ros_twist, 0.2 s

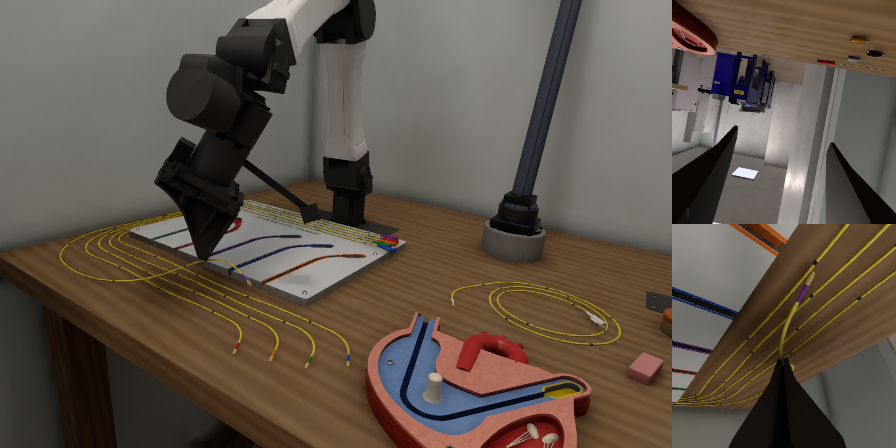R 427 -280 871, 35 -36 -87, 70 72 -1, 2. L 355 299 945, 90 -12 -41, 14 99 1, 75. Camera 782 154 1089, -79 -53 -31, -57 82 5

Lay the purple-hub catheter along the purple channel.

right_twist: {linear: {x: -0.051, y: -0.056, z: 0.002}, angular: {x: 0.04, y: 0.04, z: 0.67}}
right_gripper: {position: 0.002}
left_twist: {linear: {x: 0.000, y: 0.000, z: 0.000}, angular: {x: 0.00, y: 0.00, z: 0.00}}
left_gripper: {position: 0.075}
